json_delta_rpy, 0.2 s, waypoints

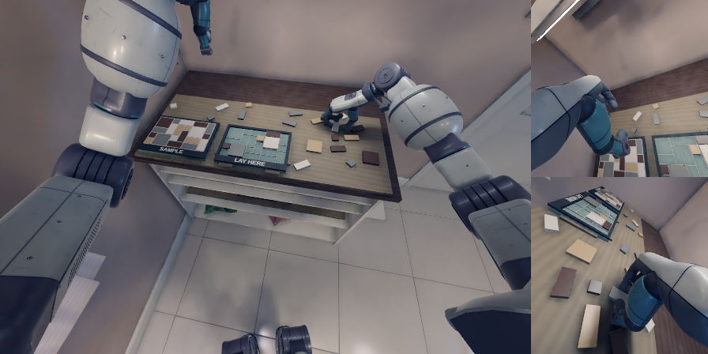R 784 -399 17, 0 0 -100, 48 88 -1, 11, tips 24 35 133, 26 78 135, 9 54 93. L 837 48 336, 0 0 -100, -100 0 0, 33, tips 23 -22 138, 24 -95 140, 9 -54 93. Base. Camera 200 -11 615, 54 -9 -84, -16 -99 0

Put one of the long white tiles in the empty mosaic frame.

{"right": {"position": {"x": 0.0, "y": 0.0, "z": 0.1}, "grip": 0.00, "thumb": {"thumb_x": 0.0, "thumb_y": 7.0, "thumb_z": -3.0}, "index": {"index_x": 1.0, "index_y": -7.0, "index_z": -3.0}, "middle": {"middle_x": 0.0, "middle_y": -1.0, "middle_z": -3.9}}, "left": {"grip": 0.28, "thumb": {"thumb_x": -0.2, "thumb_y": -0.1, "thumb_z": -0.2}, "index": {"index_x": 0.0, "index_y": 0.4, "index_z": 0.0}, "middle": {"middle_x": 0.0, "middle_y": 0.0, "middle_z": 0.1}}}
